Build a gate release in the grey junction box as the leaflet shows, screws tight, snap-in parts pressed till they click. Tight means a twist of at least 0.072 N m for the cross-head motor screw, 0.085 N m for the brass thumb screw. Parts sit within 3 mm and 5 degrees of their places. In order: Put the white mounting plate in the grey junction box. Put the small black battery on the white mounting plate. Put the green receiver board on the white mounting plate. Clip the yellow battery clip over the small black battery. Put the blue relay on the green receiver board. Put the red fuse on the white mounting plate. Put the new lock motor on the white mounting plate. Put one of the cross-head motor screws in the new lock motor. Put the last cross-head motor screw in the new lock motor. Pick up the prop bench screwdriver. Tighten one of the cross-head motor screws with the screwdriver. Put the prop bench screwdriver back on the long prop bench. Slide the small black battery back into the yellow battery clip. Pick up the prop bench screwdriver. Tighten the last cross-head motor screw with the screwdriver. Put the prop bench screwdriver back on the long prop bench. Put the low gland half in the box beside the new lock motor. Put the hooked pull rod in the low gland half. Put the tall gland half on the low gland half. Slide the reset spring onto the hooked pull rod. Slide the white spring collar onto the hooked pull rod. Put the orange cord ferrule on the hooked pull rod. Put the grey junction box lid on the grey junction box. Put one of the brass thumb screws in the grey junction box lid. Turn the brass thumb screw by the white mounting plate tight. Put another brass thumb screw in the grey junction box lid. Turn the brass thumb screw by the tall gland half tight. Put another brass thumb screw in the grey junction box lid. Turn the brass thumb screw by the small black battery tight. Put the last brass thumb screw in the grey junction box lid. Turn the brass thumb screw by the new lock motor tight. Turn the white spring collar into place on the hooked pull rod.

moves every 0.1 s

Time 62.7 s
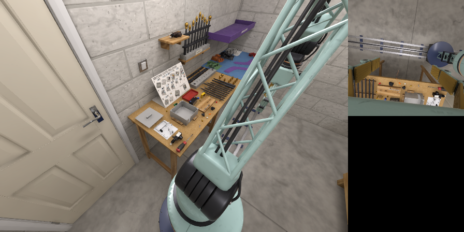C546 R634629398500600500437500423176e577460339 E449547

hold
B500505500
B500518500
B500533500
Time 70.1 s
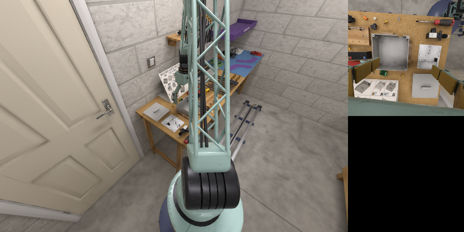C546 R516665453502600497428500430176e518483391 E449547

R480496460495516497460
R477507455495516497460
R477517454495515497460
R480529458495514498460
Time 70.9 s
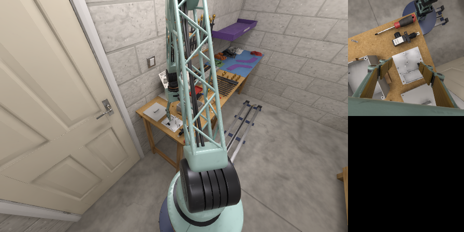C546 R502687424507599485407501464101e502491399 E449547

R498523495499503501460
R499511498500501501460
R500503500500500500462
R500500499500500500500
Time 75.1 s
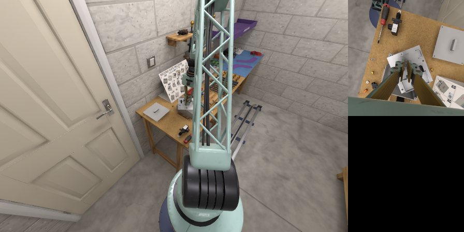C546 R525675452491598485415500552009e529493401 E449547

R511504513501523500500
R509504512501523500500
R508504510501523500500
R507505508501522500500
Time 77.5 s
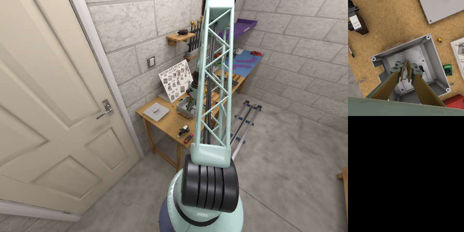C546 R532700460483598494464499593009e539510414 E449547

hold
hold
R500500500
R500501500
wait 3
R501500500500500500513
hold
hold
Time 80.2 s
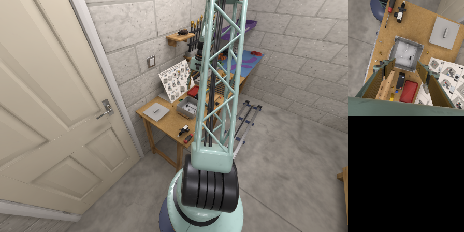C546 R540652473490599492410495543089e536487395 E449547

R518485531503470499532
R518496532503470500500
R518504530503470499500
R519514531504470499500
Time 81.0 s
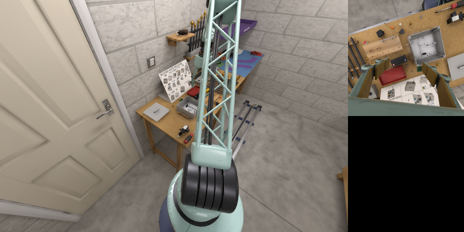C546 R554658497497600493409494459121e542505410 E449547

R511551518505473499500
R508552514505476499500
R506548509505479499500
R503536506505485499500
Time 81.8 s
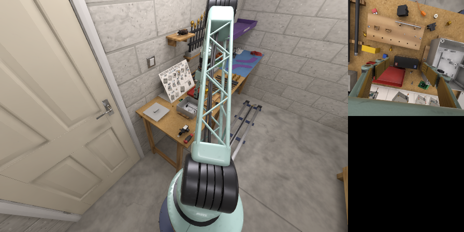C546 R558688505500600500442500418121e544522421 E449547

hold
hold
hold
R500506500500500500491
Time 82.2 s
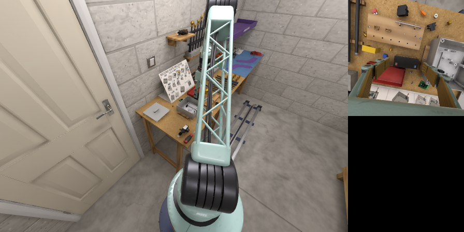C546 R558688505500600500442500419121e544522420 E449547

R500512500
R500516500500501500500
R500515500500501500500
R500515500
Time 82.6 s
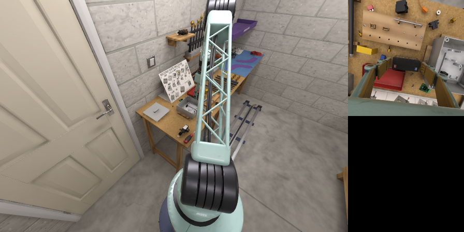C546 R558695505500600500441500419112e545526423 E449547

R501514500
R501508499
R500501500
hold
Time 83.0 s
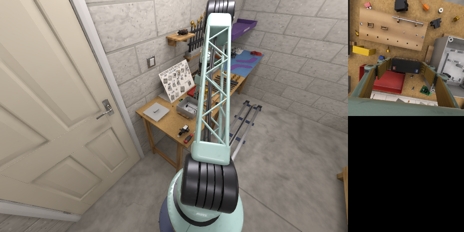C546 R559698505500600500441500419112e545529424 E449547

hold
R500500500500500500460
R500500500500500500460
R500500500500500500460
R500500500500500500460
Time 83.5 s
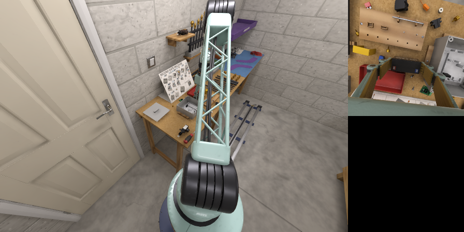C546 R559698505500600500441500419097e545528424 E449547

R500500500500500500460
R500500500500500500490
R500500500500500500490
R500500500500500500490
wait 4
R500491500
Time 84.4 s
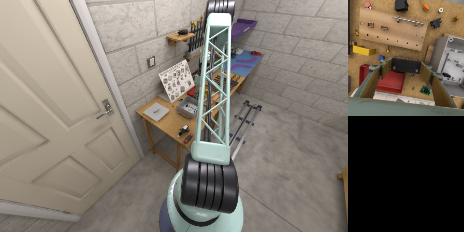C546 R559698505500600500441500419096e545528424 E449547

R500481500500501500500
R500468499500503500500
R499460499500505500500
R499452498499508500500
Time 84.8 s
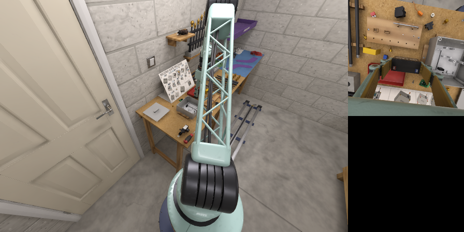C546 R558684504500600501437501423096e544520419 E449547

R498447496499510500500
R497445496499512500500
R497445494499513500500
R496446493499514501500
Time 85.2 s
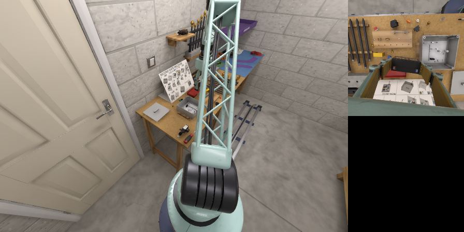C546 R557663503501600501425501434096e542506410 E449547

R495447492499515501500
R493446489499517500500
R491448486499520500500
R490455484499522500500
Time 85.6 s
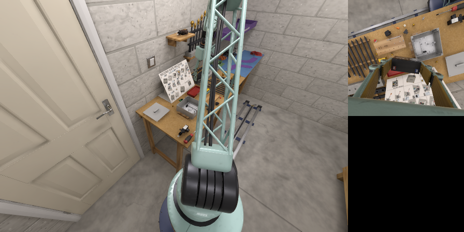C546 R554638497501600501408501460096e539492399 E449547

R489464482499523501500
R489477481499523501500
R489489480499524500500
R488504480499524500500
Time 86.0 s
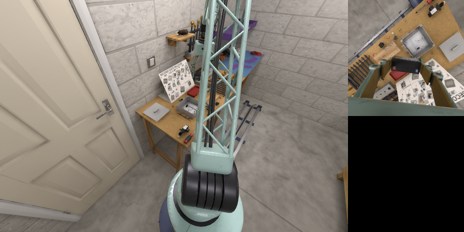C546 R550631490500600501400501491096e536482390 E449547

R488516480499523501500
R489530481498522501500
R490540483498522501500
R492547486499520500500
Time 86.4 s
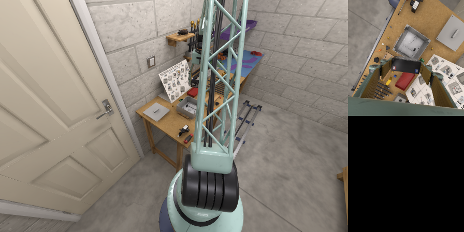C546 R545646481500600500405500531096e534483391 E449547

R494548489500518500500
R495548491500516500500
R496550493500514500500
R497551494500513500500
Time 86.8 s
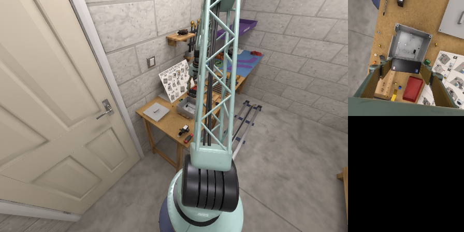C546 R542669477501600500415501553096e534493400 E449547

R498549496501512500500
R499544497500509501500
R499537498500506501500
R500527499
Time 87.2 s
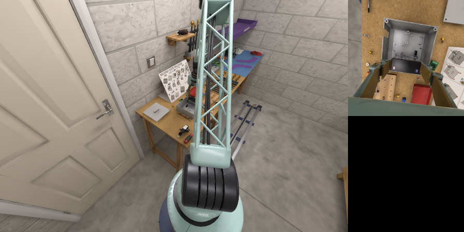C546 R542687476500600499422500563096e535505410 E449547

R500518499
R500508500501500499500
R500501500
R500497500500500500500
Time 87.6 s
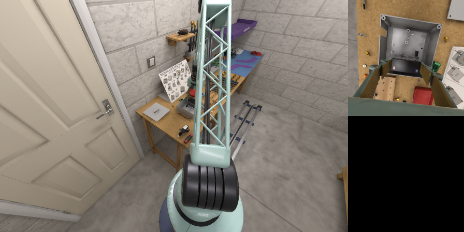C546 R542692476500600500422500563096e535508413 E449547

hold
hold
R500502500
R500504500
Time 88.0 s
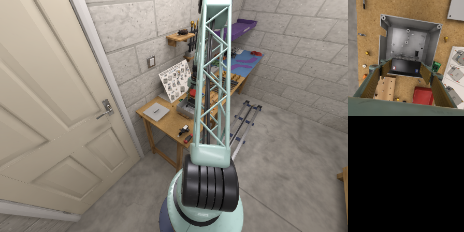C546 R542693476500600500422500563096e535508413 E449547

R500505500
R500504500
R500504500
R501504500
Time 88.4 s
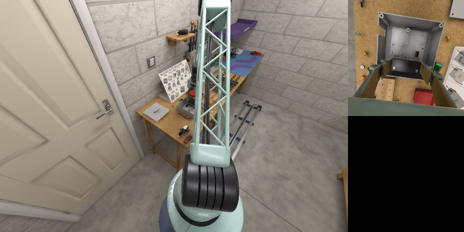C546 R542695476500600499422500563096e535511414 E449547

hold
hold
R500499500
hold
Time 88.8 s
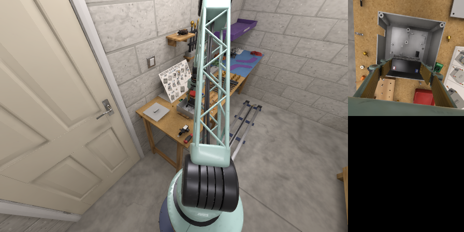C546 R542696476500600500422500563096e536511415 E449547

hold
R500499500
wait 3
R501500500500501500513
hold
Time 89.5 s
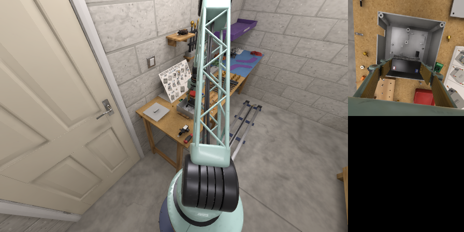C546 R542696476500600500423500564100e536511415 E449547

R500500500500500500500
hold
R500499500
R500492500
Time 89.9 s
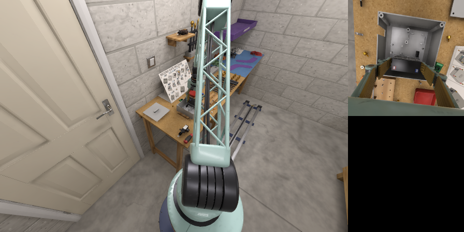C546 R542696476500600500423500563109e536511415 E449547

R500483500
R500476499
R500473500
R498465502499501500500
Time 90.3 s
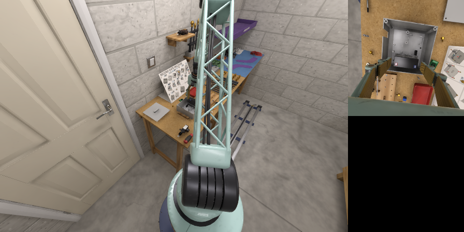C546 R542685476500600500423500564109e535504410 E449547

R495458503499502501460
R491452506499503501460
R486451509498504501460
R476456515497505502460
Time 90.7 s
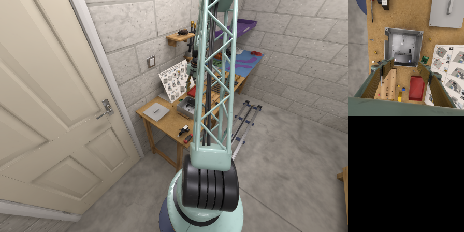C546 R537664479499600500426499568083e532493401 E449547

R468466521497507502460
R462488525497507502460
R460510527498507502471
R465532524498506502500
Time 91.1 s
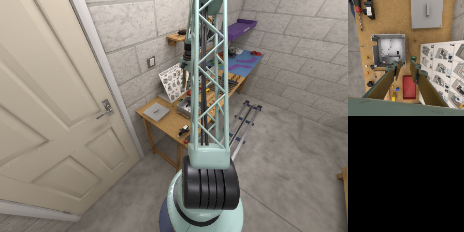C546 R521661490497600496434501575033e524496404 E449547

R472544518499505503500
R481552512500505503500
R486554509501504502500
R491551506501503502500
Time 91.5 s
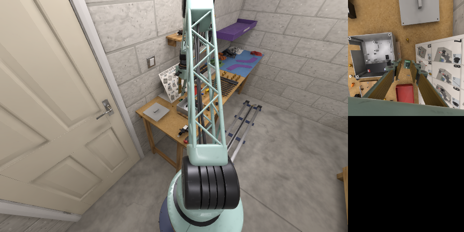C546 R513683495494600493439502579033e520512416 E449547

R494545504
R498535501502502501500
R499525500
R500513499
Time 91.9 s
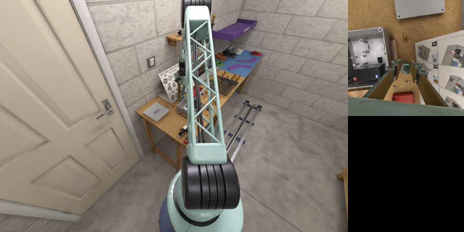C546 R513696496493600494441501581033e519522423 E449547

hold
hold
hold
R500506501
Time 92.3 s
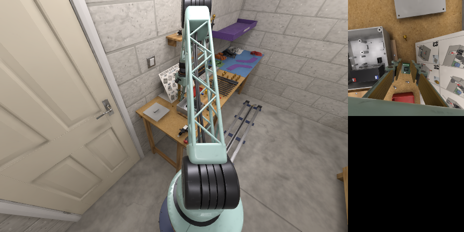C546 R512696496493600495441500581033e519522423 E449547

R500510501500499500500
R500512500
R500510500
R501506500
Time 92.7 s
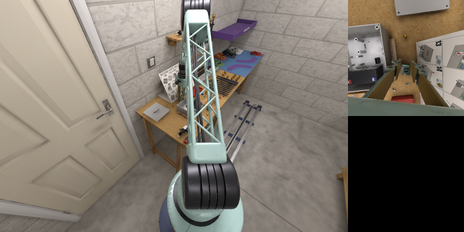C546 R513700496493600495440500580033e519526424 E449547

hold
hold
R500502500
R500501500500500501497
hold
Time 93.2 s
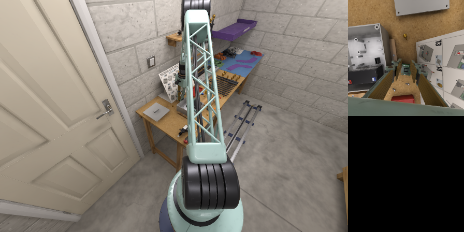C546 R513700496493600494440501580033e519526424 E449547

hold
R500502500
R500502500
R500502500
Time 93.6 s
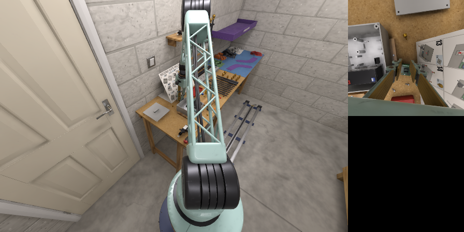C546 R513701496493600494440500580030e519526425 E449547

hold
hold
R500500500500500500470
hold
hold
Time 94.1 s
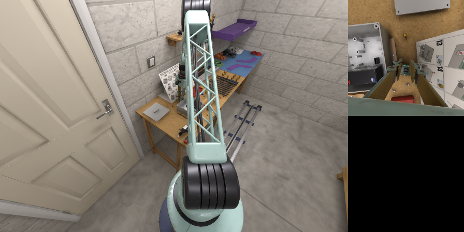C546 R513701496493600494440500580026e519526425 E449547

hold
hold
hold
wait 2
R500491500
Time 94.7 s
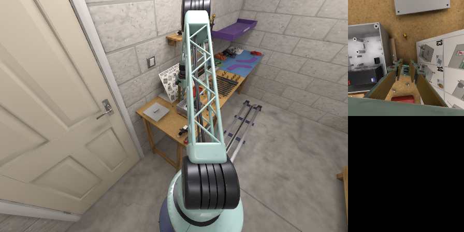C546 R513701496493600495440500580025e519526425 E449547

R500480499
R501468498500496499500
R502461498500492499500
R505454495499486500500
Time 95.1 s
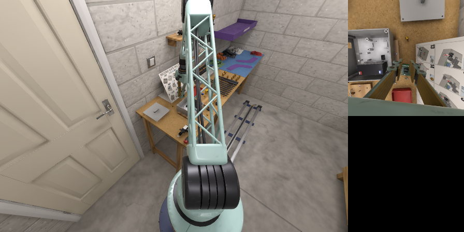C546 R513686495494600495434499575025e519517419 E449547

R509450491499480500500
R512451488498476500500
R514456485498475500500
R517463482498475499500
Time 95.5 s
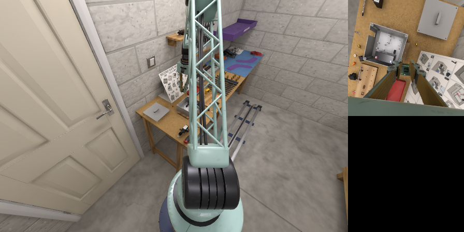C546 R519666489496600494411499547026e521502409 E449547

R520469479498476499500
R521476477498476499500
R523483476498475499500
R523489476498475499500
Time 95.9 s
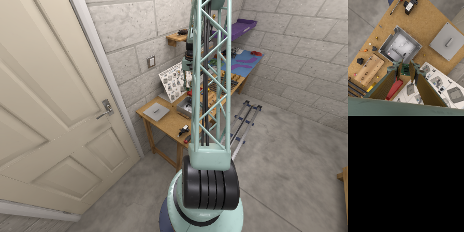C546 R528656479499600493401499511026e525491400 E449547

R523495475498475499500
R523502475498475499500
R523508475498475499500
R522514477498475499500
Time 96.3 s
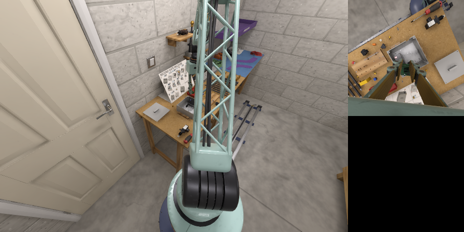C546 R538658468502600492404500472026e530487395 E449547

R520519479499476499500
R518526481500476499500
R516531483500476499500
R513537486500476499500
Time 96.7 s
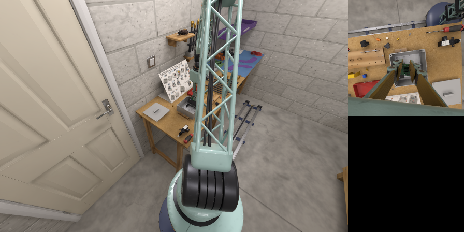C546 R545668461504600493418500443026e534489397 E449547

R510541489500477499500
R507540493500483499500
R503535496500490499500
R501528499501495499500
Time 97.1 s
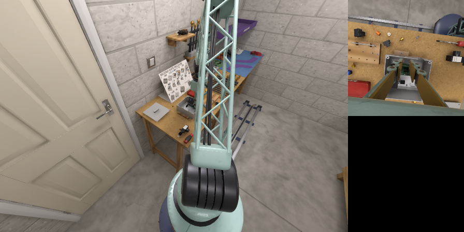C546 R548687457507600493436499423025e536498405 E449547

R500521500
R500511500
hold
hold
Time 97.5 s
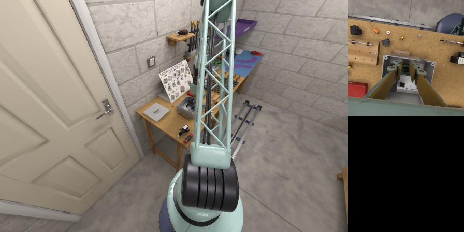C546 R548691458507600494437500422025e536502408 E449547

hold
R500503499
R500505499499499500500
R500506500
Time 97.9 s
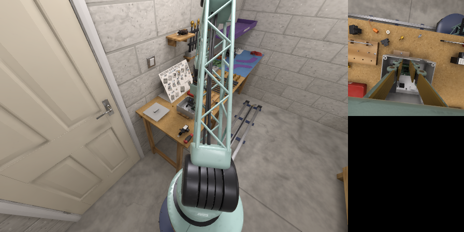C546 R548693457507600494438500422025e536503409 E449547

R500505500500499500500
R500504499
hold
R500500500
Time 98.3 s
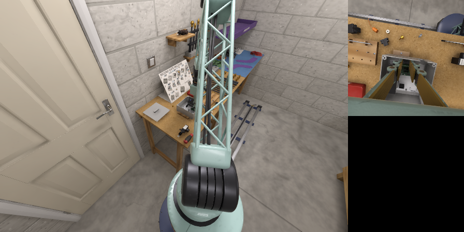C546 R548694457507600494438500422025e536504410 E449547

hold
hold
hold
R501500500500500500513
hold
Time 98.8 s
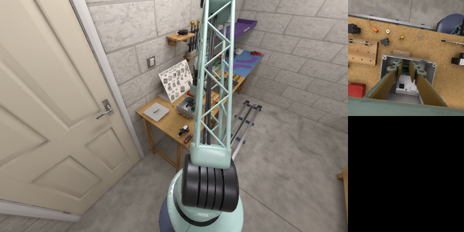C546 R548694457507600494438500422028e536504410 E449547

hold
hold
R499499500
R500492500
